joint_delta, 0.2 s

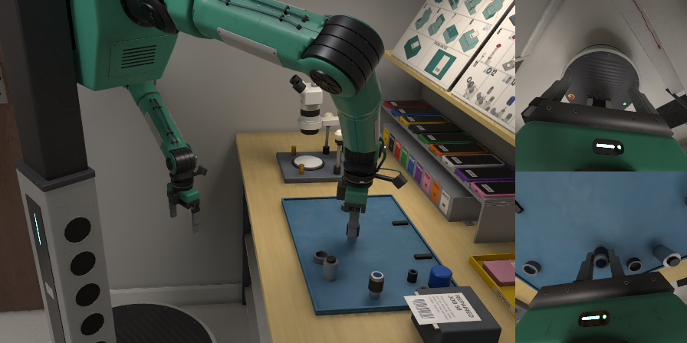R joints 32 84 -78 105 68 -49 86, 353 -534 860, -1 -1 -100, -83 -55 1, 28. L joints 38 18 -115 87 33 -59 99, 269 46 652, 0 0 -100, 0 -100 0, 110. Torso joints 812. Base. Camera -518 -1132 1494, 62 66 -43, 73 -68 2

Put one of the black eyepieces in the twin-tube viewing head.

R515518517556477464543490 B500500500
